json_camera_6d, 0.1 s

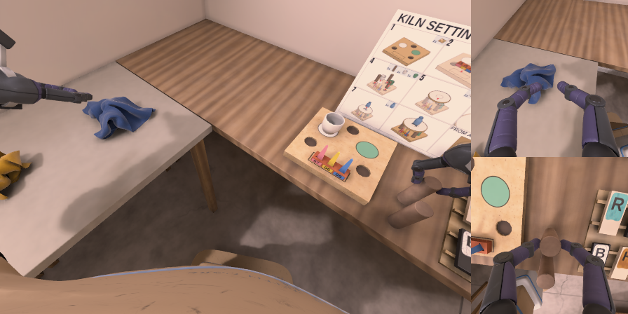R 425 60 432, 10 43 90, 82 47 -32, 29, tips 0 -22 146, 0 24 146. L -357 -142 446, 26 -20 95, 94 29 -20, 25, tips 0 21 146, 0 -21 146. Base. Camera 479, 0 -56 -83
{"right": {"position": [0.425, 0.060, 0.432], "rotation": [0.557, -0.770, 0.313, 0.825, 0.468, -0.318], "gripper": 0.029, "thumb": [0.000, -0.022, 0.146], "index": [0.000, 0.024, 0.146]}, "left": {"position": [-0.357, -0.142, 0.446], "rotation": [0.235, -0.937, -0.259, 0.936, 0.290, -0.198], "gripper": 0.025, "thumb": [0.000, 0.021, 0.146], "index": [0.000, -0.021, 0.146]}, "base": [0.000, 0.000, 0.000]}

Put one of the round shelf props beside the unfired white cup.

{"right": {"position": [0.423, 0.041, 0.408], "rotation": [0.557, -0.770, 0.312, 0.825, 0.468, -0.318], "gripper": 0.014, "thumb": [0.000, -0.014, 0.144], "index": [0.000, 0.013, 0.143]}, "left": {"position": [-0.357, -0.142, 0.446], "rotation": [0.236, -0.937, -0.260, 0.936, 0.290, -0.197], "gripper": 0.026, "thumb": [0.000, 0.021, 0.146], "index": [0.000, -0.021, 0.146]}, "base": [0.000, 0.000, 0.000]}
